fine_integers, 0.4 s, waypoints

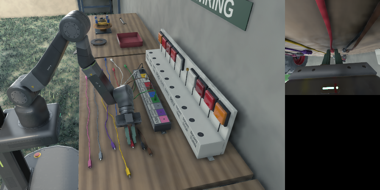R 517 -319 796, 0 -82 -57, 100 0 0, 13. Base. Camera 407 -982 1520, 19 79 -58, 97 -23 0
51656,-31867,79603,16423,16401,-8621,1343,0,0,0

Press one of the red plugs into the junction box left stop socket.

51273,-31443,81578,16474,16462,-8561,49,-13,19,1
